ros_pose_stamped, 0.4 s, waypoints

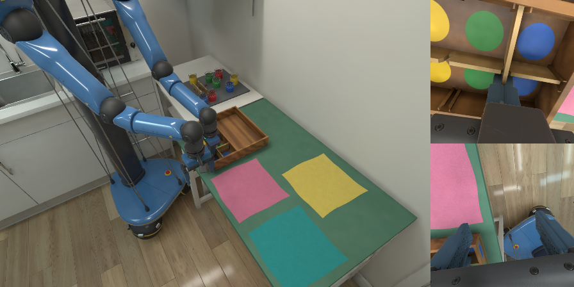R 636 -151 162, 0 0 -100, -50 -87 0, 94. L 558 60 43, 0 0 -100, 86 -51 0, 4. Base. Camera 1019 -601 920, -39 58 -71, 87 49 -7
right_pose: {position: {x: 0.6357, y: -0.1511, z: 0.1617}, orientation: {x: 0.966, y: -0.258, z: 0.000, w: 0.001}}
right_gripper: {position: 0.0940}
left_pose: {position: {x: 0.5583, y: 0.0600, z: 0.0432}, orientation: {x: -0.869, y: -0.495, z: 0.000, w: 0.002}}
left_gripper: {position: 0.0038}
base: {forward: 0.0000, left: 0.0000, turn_left: 0.000}

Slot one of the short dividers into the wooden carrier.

right_pose: {position: {x: 0.6359, y: -0.1510, z: 0.1618}, orientation: {x: 0.966, y: -0.258, z: -0.001, w: 0.001}}
left_pose: {position: {x: 0.5577, y: 0.0606, z: 0.0376}, orientation: {x: -0.869, y: -0.495, z: 0.000, w: 0.001}}
left_gripper: {position: 0.0000}
base: {forward: 0.0000, left: 0.0001, turn_left: 0.000}
